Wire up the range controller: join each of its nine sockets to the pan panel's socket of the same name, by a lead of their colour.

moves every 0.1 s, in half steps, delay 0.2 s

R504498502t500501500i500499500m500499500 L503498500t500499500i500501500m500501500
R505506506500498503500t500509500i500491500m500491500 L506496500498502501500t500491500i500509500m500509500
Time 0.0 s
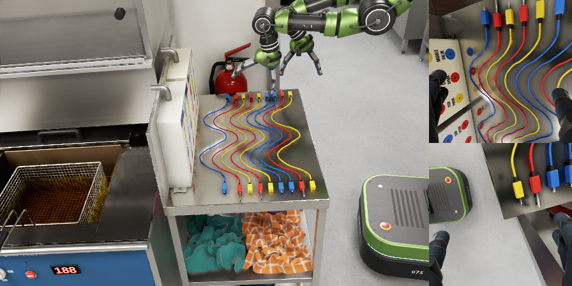C537 R566695622500600500402500521126t500425646i512574647m488574647e630614644 L518683586453588510586548482126t500575645i512426647m488426647e614621565

R509518513501494507500t500512500i500488500m500488500 L510494499t500488500i500512500m500512500
R509528529503484519500t500511500i500489500m500489500 L520492498494506502500t500489500i500511500m500511500
R510530545508474533500t500510499i500490499m500490499 L530488498491512505500t500489500i500511500m500511500
R512516559510464545500t500511500i500489500m500489500 L541484496484518509500t500489500i500511500m500511500
R515496572514454552500t500511500i500489500m500489500 L553476494481524511500t500489500i500511500m500511500
R524474580519446549500t500512500i500488500m500488500 L566470493475530514500t500489500i500511500m500511500
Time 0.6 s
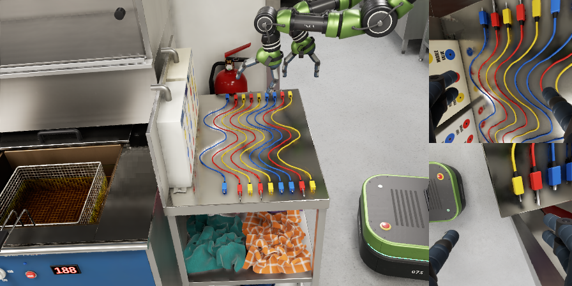C537 R567699625492600501401492514103t500439646i512559647m488559647e636620646 L520683585453588509585548478104t500561646i512440647m488440647e616623565

R537460587525440544500t500504500i500497500m500497500 L576462492472536517500t500497500i500503500m500502500
R555454593532436533500t500517499i500487500m500487500 L587454493466542519500t500484499i500512500m500512500
R576452599538434525500t500502500i500498500m500498500 L597446495460548521500t500499500i500501500m500501500
R600454602540434513500t500517498i500486499m500486499 L605436501457554524500t500485498i500512499m500513499
R624456602542436503500t500496500i500502500m500502500 L609428509454556527500t500503500i500499500m500499500
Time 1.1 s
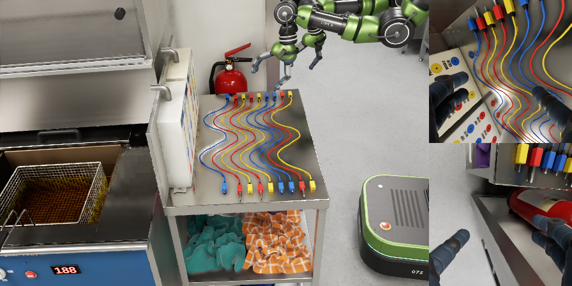C537 R572694643458591505413461470068t500458646i512543647m488543647e668640654 L534676583445583506570550449070t500543646i512456647m488456647e637636565

R642460599540442494500t500495500i500503500m500503500 L610420516453558528500
R654464591536446490500 L610416523451558527500i500496500
R642464577533446495500 L610414531451558527500
R619460566529440506500 L608412538453558525500
R597454550529434517500 L602416544457554524500
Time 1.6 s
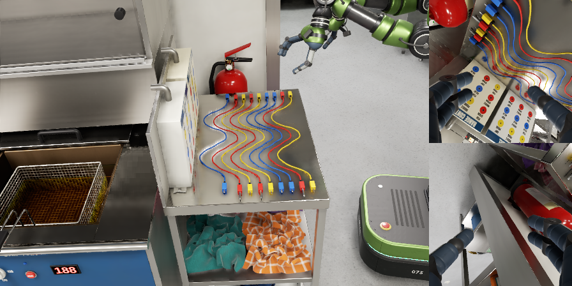C537 R595686661454589509433472431070t500456646i512543647m488543647e692645659 L552662585433574505538540417070t500544646i512457647m488457647e656643562

R587448541527430522500 L593422546462550523500
R584444530527428524500 L585432545465544520500
R587442520525428526500 L577440542470538518500
R587442509524430524500 L564450537475532514500
R588444500521432524500 L555458532481526511500
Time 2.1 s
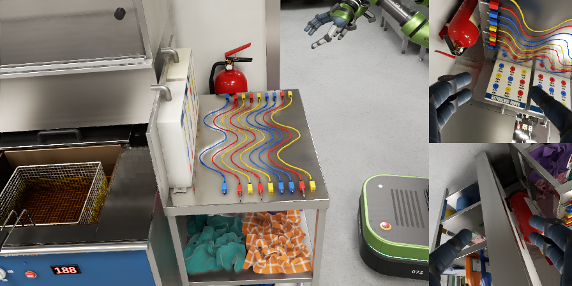C537 R615677671444583503473484405072t500455645i512544647m488544647e726641664 L572646593425565511499516401072t500545646i512456647m488456647e673645555

R575452495518444521500 L540468524484520509500
R557464492514458517500 L529478517490514506500
R535476491509474511500 L516488510
R517488495 L507496505497504503500
hold
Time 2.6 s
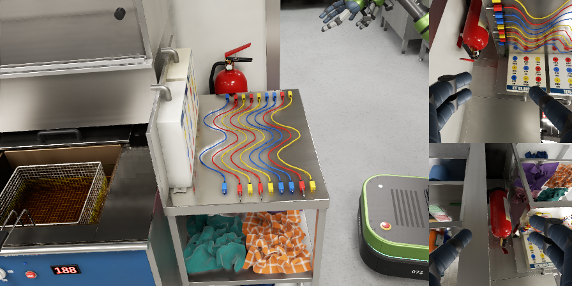C537 R631667672435575487517498401072t500455645i512544647m488544647e757625658 L583637600422561516481501402072t500545646i512456647m488456647e678645550

hold
hold
hold
L502498499
hold
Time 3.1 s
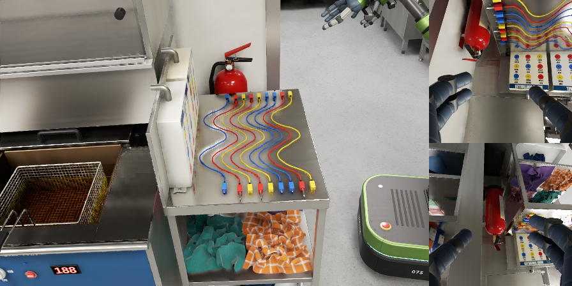C537 R633666671434573485523500403072t500455645i512544647m488544647e760622655 L584637601422560516479499402072t500545646i512456647m488456647e678645550

R500500497
L502498499
hold
L502498499
hold
hold
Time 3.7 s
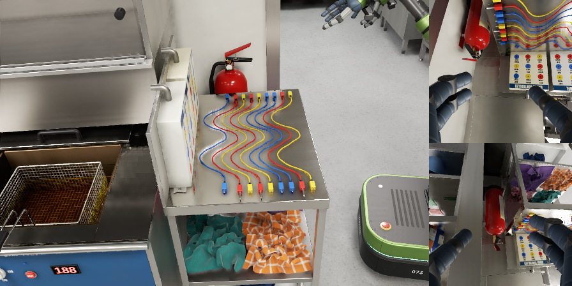C537 R633666671434573485522500403072t500455645i512544647m488544647e760622656 L584637600422560516479499402072t500545646i512456647m488456647e678645550

B501500500
B507500503
B517501509
R497500500 B530502515
R490502501500500500500 B541503520
B550504524
B556504528
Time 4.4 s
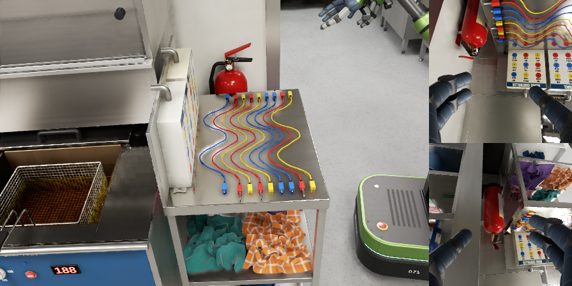C537 R625665670434573483525500403072t500455645i512544647m488544647e747623659 L577636598421559514482499402072t500545646i512456647m488456647e669645550

B560505530
B561505531
B559505530
L505498496 B555504528
B550504525
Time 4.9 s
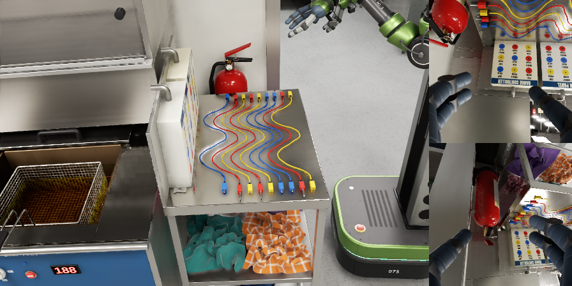C537 R590666665436573477534500406072t500455645i512544647m488544647e718622665 L549637589420560507491499400072t500545646i512456647m488456647e649645550

B542503521
B532502516
B520501510
B509501505
hold
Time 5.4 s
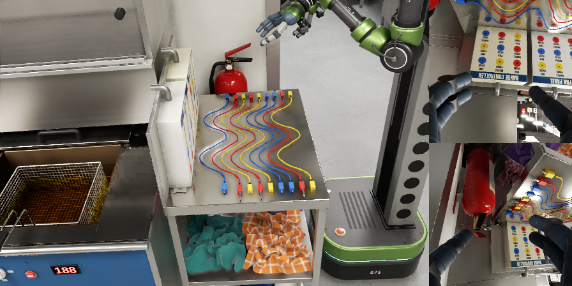C537 R558666657438573471542500409072t500455645i512544647m488544647e686622669 L525637577420560500500499400072t500545646i512456647m488456647e629645548

hold
hold
hold
hold
hold
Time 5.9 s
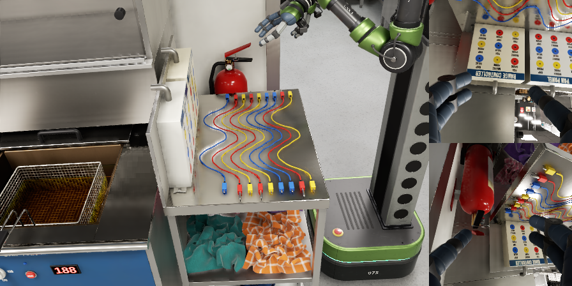C537 R559665656438573471543500410072t500455645i512544647m488544647e686622669 L526636577420560499501499400072t500545646i512456647m488456647e628645547

hold
hold
hold
hold
R502510499e500510500 L502510499e500510500
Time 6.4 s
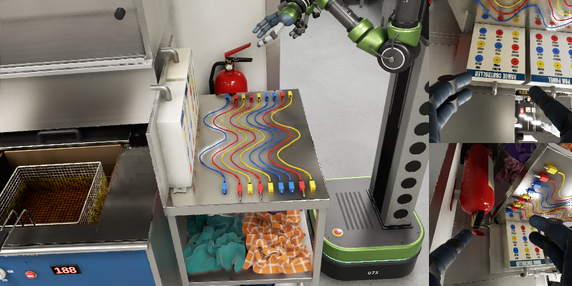C537 R558666656438573471543500410072t500455645i512544647m488544647e685622669 L525637577420560499501499400072t500545646i512456647m488456647e628645548

R500526500e500526500 L499526498e500526500
R499546498e500544500 L499548498e502542499
R500560500e500552500 L500560500e503552497
R500564500e500556500 L502564499e505556496
R502562499e500556500 L503562500e503556497
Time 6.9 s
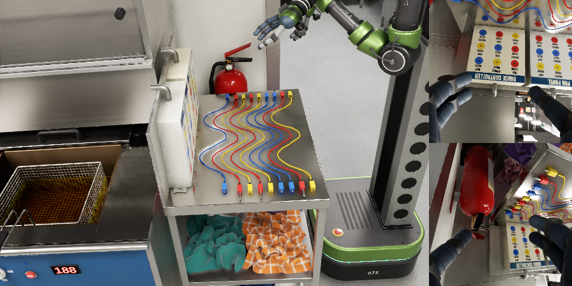C537 R558669656438573471543500410072t500455645i512544647m488544647e686625669 L525640577420560499501499400072t500545646i512456647m488456647e628648547

R502552499e500556500 L502552499e498556501
R502534499e500548500 L502534499e494548505
L500516500
hold
hold
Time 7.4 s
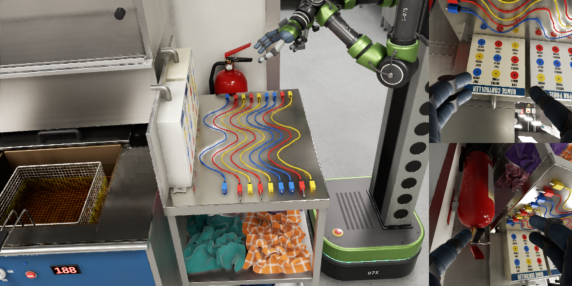C537 R558681656438573471543500410072t500455645i512544647m488544647e685636669 L525652577420560499501499400072t500545646i512456647m488456647e629659547

hold
L508500506497506497500t500499500i500502500m500501500
L515500514495514494500t500490500i500510500m500510500
L530500532489528488500t500488500i500512500m500511500
L544500547486540483500t500488500i500512500m500512500
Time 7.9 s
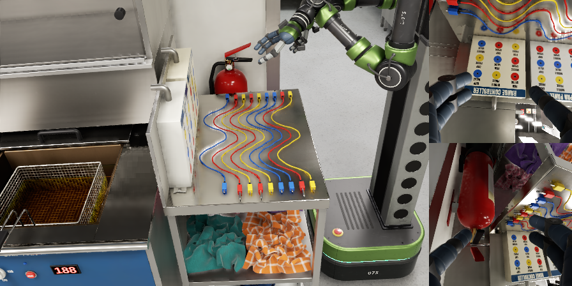C537 R558681656438573471543500410072t500455645i512544647m488544647e686638669 L526652578421561501498498400067t500543646i512459647m488458647e628661547

L558506563480554477500t500488500i500512500m500512500
L566512572478564474500t500488500i500512500m500513500
L570522577475570471500t500488500i500512500m500513500
L567532577474570470500t500495499i500504499m500505499
L565544574474572470500t500484494i500513496m500513496
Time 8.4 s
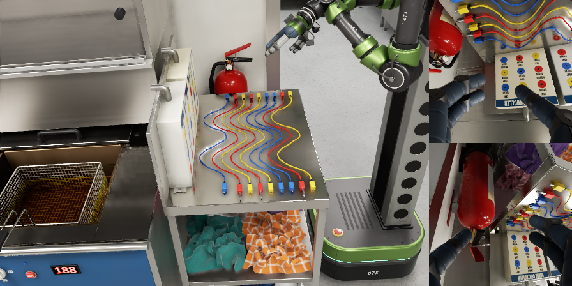C537 R558681656438573471543500410072t500455645i512544647m488544647e686638669 L535654589432571516467489406033t500525646i512476647m488475647e631661545

L558558569474572470500t500495499i500503499m500504499
L552572563474572470500t500486495i500511497m500512497
L546582555475572471500t500505503i500498502m500498502
L538592546475570471500
L530598537475570471500
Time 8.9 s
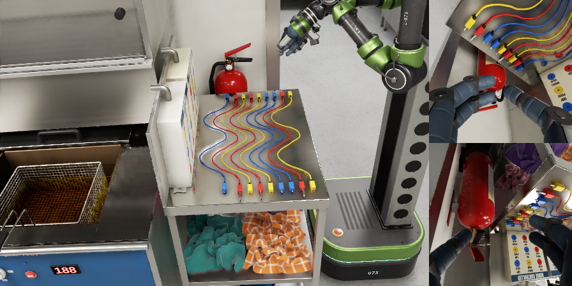C537 R558681656438573471543500410072t500455645i512544647m488544647e686638669 L549666604463589528421486441006t500510642i512487644m488488645e632660541

L521604530474570470500
L515606524475570471500
L509606516478562474500m500499500
L506602510482552479500
L504584507488534486500
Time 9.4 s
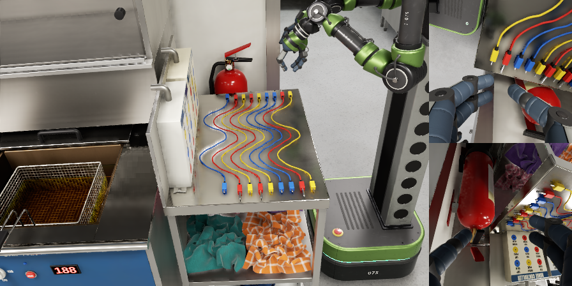C537 R558681656438573471543500410072t500455645i512544647m488544647e686638669 L554685610492597522402496482018t500518646i512483646m488483647e633660542

L503564503493518492500
L503538500
L502520499
hold
hold
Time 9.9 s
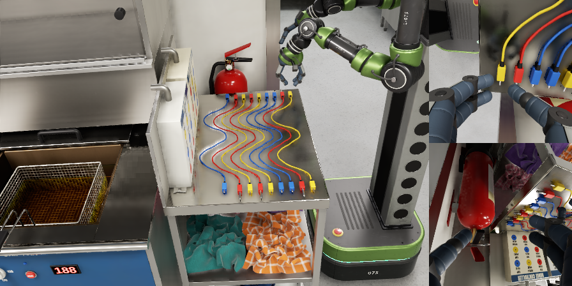C537 R558681656438573471543500410072t500455645i512544647m488544647e686638669 L555700611503599515400503501018t500518646i512483646m488483647e632661544

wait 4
L500500500
hold
hold
L501522502
L503544503502500499500
L503558503
L501558502
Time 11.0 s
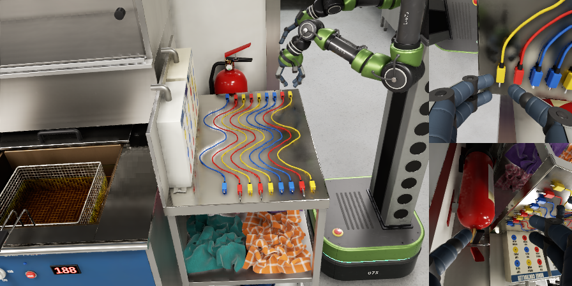C537 R558681656438573471543500410072t500455645i512544647m488544647e686638669 L555702611503599516400503501018t500518646i512483646m488483647e632661544

L502548499
L502536499
hold
L500510500
hold
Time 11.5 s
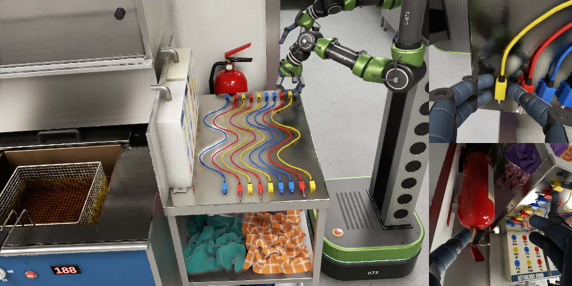C537 R558681656438573471543500410072t500455645i512544647m488544647e686638669 L555712612504599516400504501018t500518646i512483646m488483647e633661543

hold
Lt500501500
Li500499500
Lt500495500i500505500m500506500
hold
Lt500495500m500506500
Lt500499500i500505500m500501500
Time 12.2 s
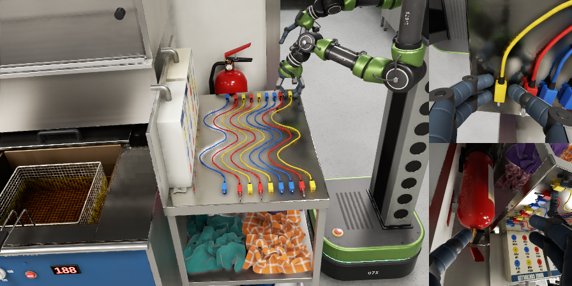C537 R558681656438573471543500410072t500455645i512544647m488544647e686638669 L555712612504599516400504501017t500518645i512483646m488484647e633661543

Lt500494498i500504499m500505498
Lt500483492i500512495m500514494
Lt500474485i500519491m500521490
Lt500473484i500521490m500523489
Lt500479489i500517492m500519491
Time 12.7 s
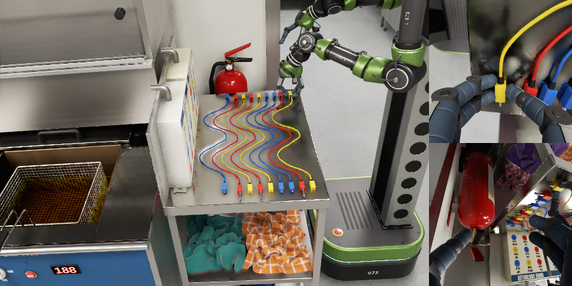C537 R558681656438573471543500410072t500455645i512544647m488544647e686638669 L555712612504599516400504501008t500513645i512487646m488488647e633661543

hold
L500492497t500483492i500515494m500517493
L500478494
L499450487500498500500
L494418478500496500500
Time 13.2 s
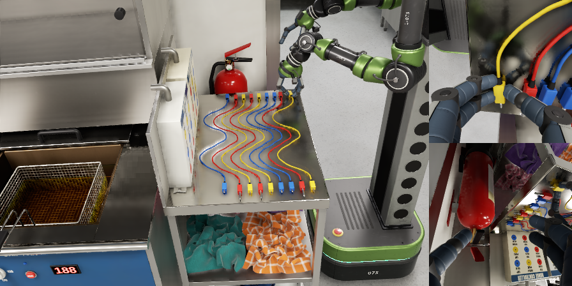C537 R558681656438573471543500410072t500455645i512544647m488544647e686638669 L555712612504599516400504501006t500511644i512488646m488487647e633661543

L487386464502482499500
L475362450502458496500
L459356435503438495500t500480490i500517492m500519491
L439362421503426492500t500477488i500519491m500521490
L415384409503420492500t500475486i500521490m500523489
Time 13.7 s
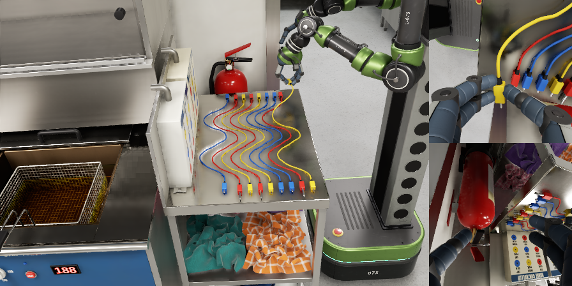C537 R558681656438573471543500410072t500455645i512544647m488544647e686638669 L553693606503598517401505488006t500511644i512488646m488487647e632661544

L393410399503418492500
L377444395503418492500
L364476393503418492500
L358508396502418493500
L355532401502418493500
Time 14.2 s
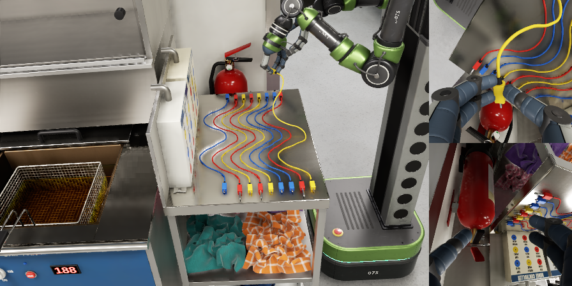C537 R558681657438573471543500410072t500455645i512544647m488544647e686638669 L534673588498598521421511439006t500511644i512488646m488487647e618661554

L356552408502418493500
L357568418503418495500
L358584425502426496500
L359596432500444497500
L365602443499466498500
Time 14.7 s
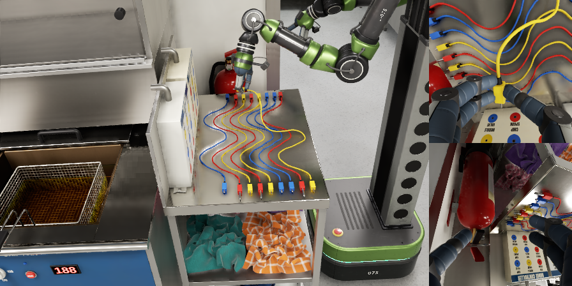C537 R558681656438573471543500410072t500455645i512544647m488544647e686638669 L505681570492597521467517407006t500511644i512488646m488487647e596656557

L378600455500482500500
L403586471
L430566484
L458542494
hold
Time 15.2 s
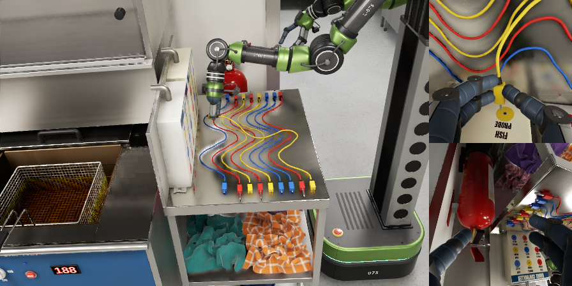C537 R558681656438573471543500410072t500455645i512544647m488544647e686638669 L480700560490598519486518402005t500510644i512489646m488487647e575646556

hold
L500502500t500480490i500516493m500519491
Lt500483492i500514494m500517493
hold
hold
L496502498498506501500
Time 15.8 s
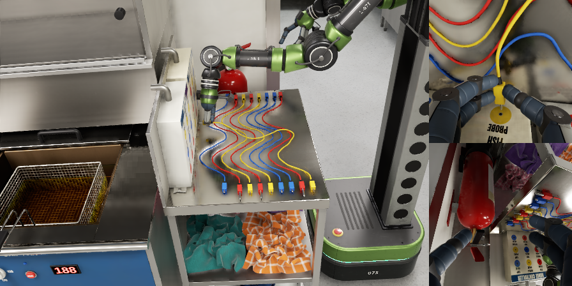C537 R558681656438573471543500410072t500455645i512544647m488544647e686638669 L476705560489598519487517402006t500511644i512489646m488487647e570643556

L490504501497510503500
L484502500
L482502500
L479498500
L477498498500500503500
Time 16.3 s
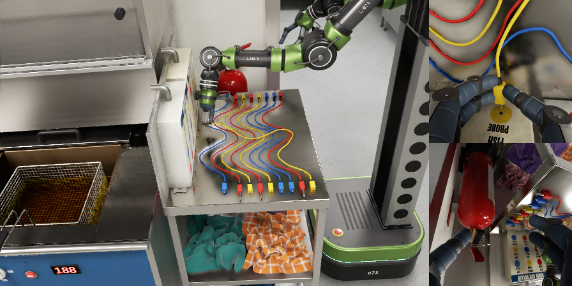C537 R558681656438573471543500410072t500455645i512544647m488544647e686638669 L474705560489598518483516403006t500511644i512489646m488487647e569642557

L476498500
L475498498500500506500
L467496499499500508500t500480490i500516493m500520491
L467498499t500478488i500519491m500522489
L470500499501500507500t500476486i500521490m500524488
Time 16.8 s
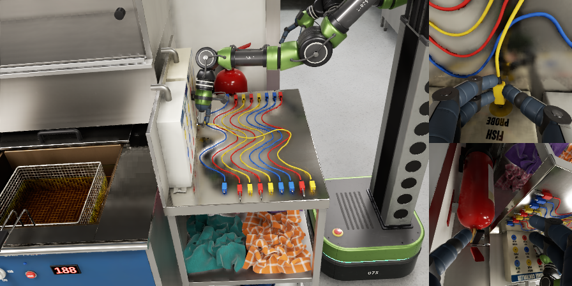C537 R559681656438573471543500410072t500455645i512544647m488544647e686638669 L470705560488598518482516403006t500510644i512488646m488487647e565639557

L476502500501500504500
L486502499501500502500
L494502500500500497500
hold
hold
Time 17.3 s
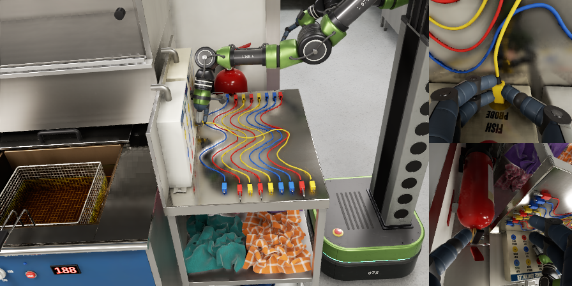C537 R559681656438573471543500410072t500455645i512544647m488544647e686638669 L469705560487597518481516403005t500509643i512487646m488487647e564638557

R497500500
hold
L493502501
hold
L496502501
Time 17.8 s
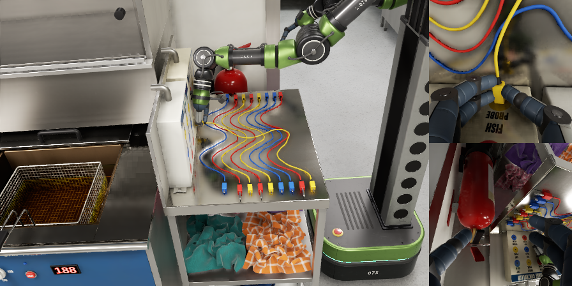C537 R558681656438573471543500410072t500455645i512544647m488544647e685638669 L469705560489598518481516403005t500509643i512488646m488487647e563637557

L501502502
L504502502
L504502502500500500500
hold
hold
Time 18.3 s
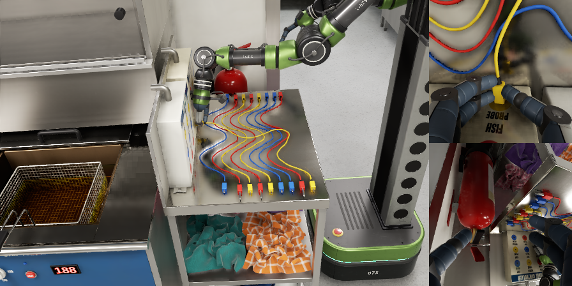C537 R558681656438573471543500410072t500455645i512544647m488544647e685638669 L469705560488598518481516403005t500510643i512488646m488487647e564638557

hold
hold
hold
L506502500
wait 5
Lt500479489i500519492m500522490
Lt500490495i500510496m500512494
Lt500504501i500499500m500500498
Lt500509502i500495501m500496499
Lt500509502i500494501m500496499
L504502499t500508502i500494501m500496500
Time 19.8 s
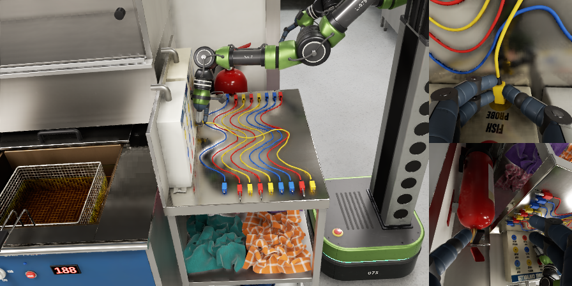C537 R558681656438573471543500410072t500455645i512544647m488544647e686638669 L469705560488598518482516403007t500511643i512487646m488486647e564638557

L504494499t500502501i500498500m500498500
L508480501
L518462508500506500500m500501500
L531444521498516501500
L543440540497534503500
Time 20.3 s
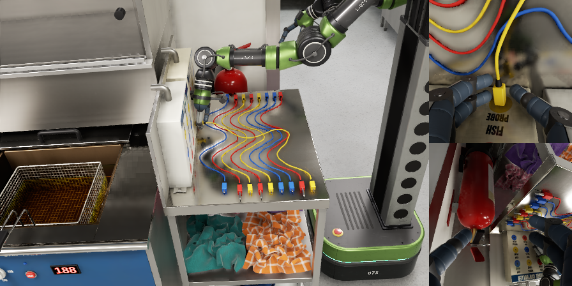C537 R558681656438573471543500410072t500455645i512544647m488544647e686638669 L470704560488598518481516403021t500520646i512482647m488482646e565639557

L550446563497552505500
L551460586497568505500
L547474600497576505500
L543482606495580507500
L540488609495580507500
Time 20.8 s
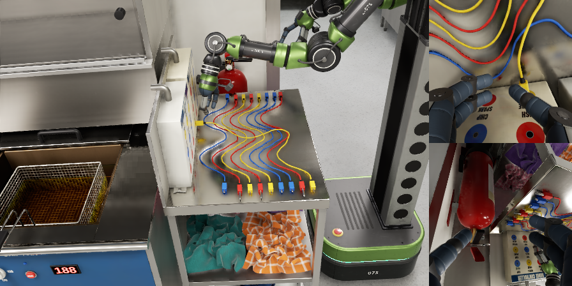C537 R558681656438573471543500410072t500455645i512544647m488544647e686638669 L477694569491598519458514410020t500519646i512482646m488483646e575646559

L537494609495582507500
L535496610495582507500
L534502611495582507500
L534508611497580505500
L531518606497574505500
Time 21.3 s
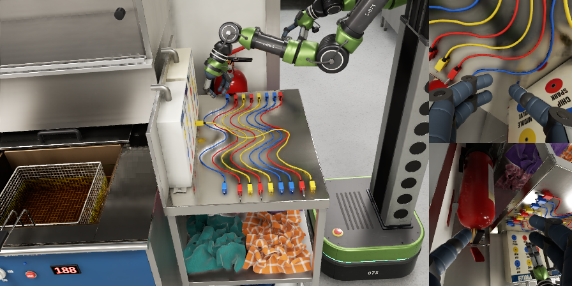C537 R558681657438573471543500410072t500455645i512544647m488544647e686638669 L486692593498598518413508451020t500519646i512482646m488483646e584650564

L528528595497564505500
L522536574498548504500
L517538549
L510532526
L506520510
